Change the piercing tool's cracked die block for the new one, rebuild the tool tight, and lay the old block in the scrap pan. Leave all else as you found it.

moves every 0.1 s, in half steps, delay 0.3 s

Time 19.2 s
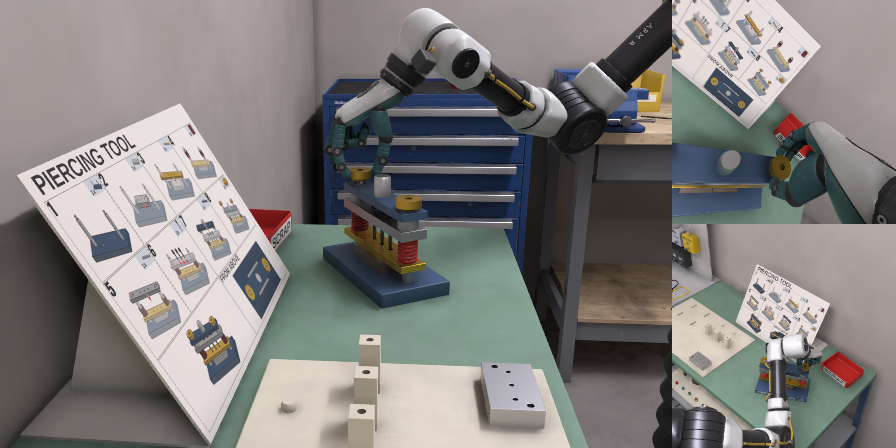C518 R506558510500600500400500501031t515523624i524569626m506569626r490540566l478539559e597544540

R504496501500398500500t503524492i499487496m500486495l501501497
R504496499500398500500t503526492i498486496m499485495r500500497
R504488499499424501500r500500497l501500498
R504478499497462500500t502524492l500500498
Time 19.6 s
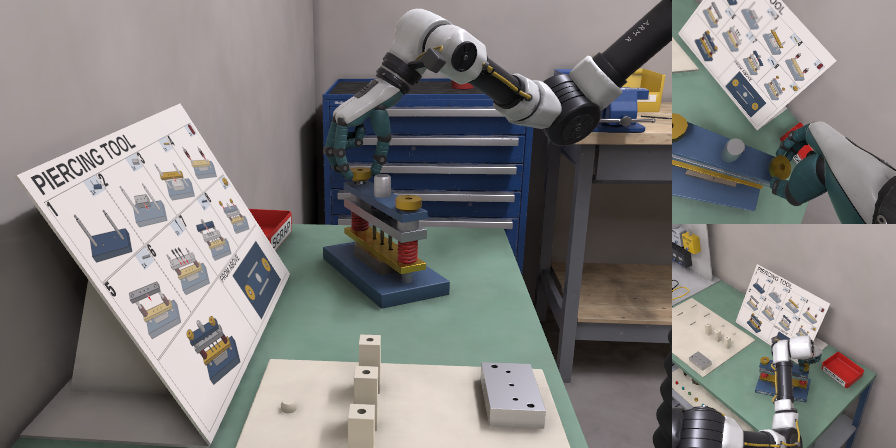C518 R506558510501600500404501471028t515525624i524567626m506568625r490540564l479540558e596540549

R504468499r500500497l500500498
R503462500
R496468507t502525492m501487495r500501497l500501498
R487486515
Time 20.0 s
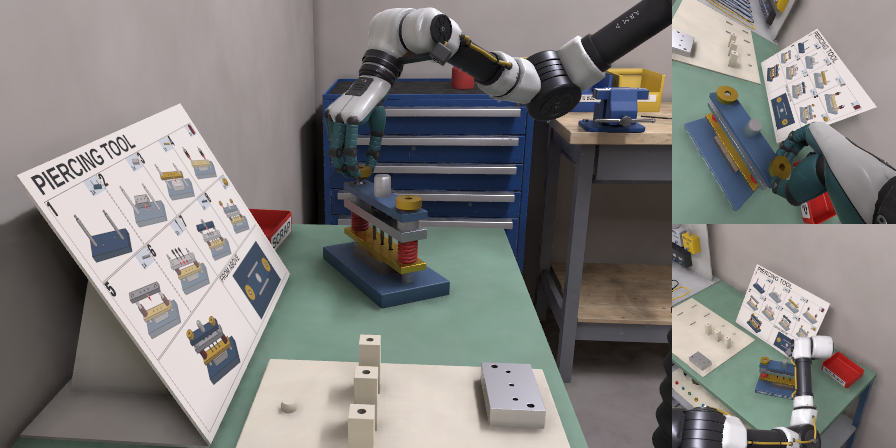C518 R506556511500600500432500427027t515525624i523567626m505567625r490540561l479540555e592532558

R473508529
R454522548r500501498l500501498
R449538556
R452554553
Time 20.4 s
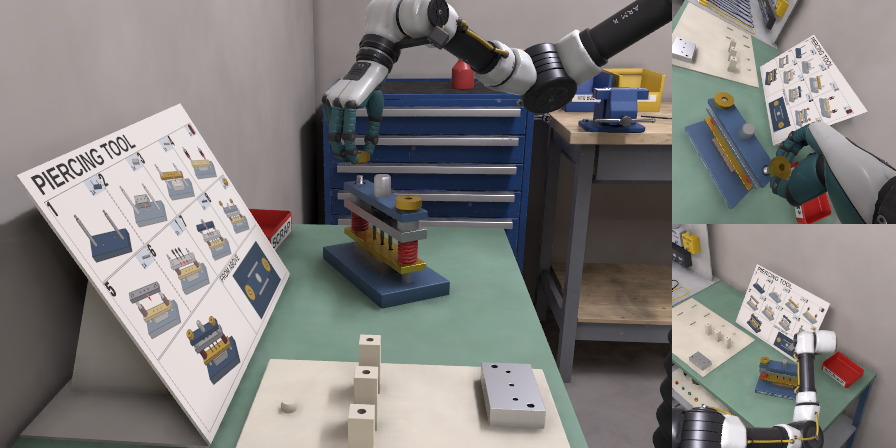C518 R505551512501600500432500426027t515525624i524567626m506567625r490540558l478541553e590529558

R464574541m499487495r500502499
R481588521
R496594507
R501594501
